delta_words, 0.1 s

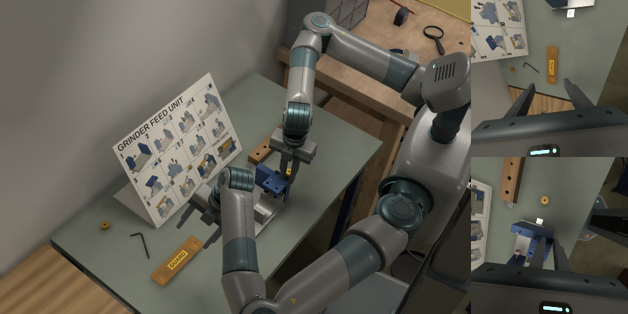R 213 1361 1102, 0 100 0, 88 0 -47, 19. L -56 1298 851, -39 92 6, 81 37 -46, 77. Camera 1487, 3 76 65, 100 -4 0

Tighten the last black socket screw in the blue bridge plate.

R right 0 cw 17 close 19 L right 0
